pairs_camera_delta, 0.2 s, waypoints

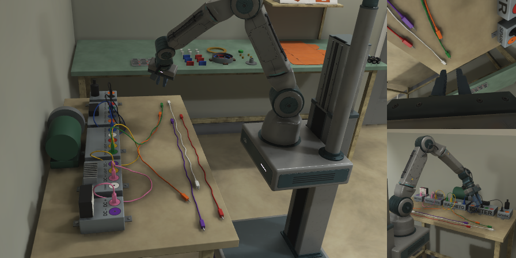R -137 -197 1663, -13 48 87, -94 -34 4, 19. Base. Camera 1580, 5 -88 -48

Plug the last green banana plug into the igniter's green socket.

position x=+2 y=+15 z=+50 rotation rx=+7.4 ry=-2.0 rz=-7.0 | base forward=+0 left=+0 turn_left=+0.0
